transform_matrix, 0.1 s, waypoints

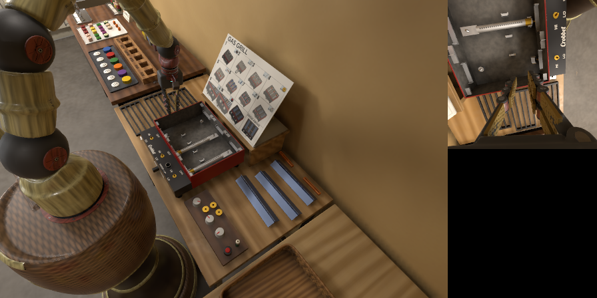R 521 204 197, -11 4 -99, -93 34 12, 25. Base. Camera 79 -542 946, 45 43 -78, 69 -72 0
matrix: -0.343 -0.933 -0.111 0.521 -0.939 0.341 0.036 0.204 0.005 0.116 -0.993 0.197; gripper: 0.025
base: 0.000 0.000 0.000

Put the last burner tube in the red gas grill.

matrix: 0.483 -0.860 -0.166 0.498 -0.876 -0.474 -0.091 0.288 -0.001 0.189 -0.982 0.171
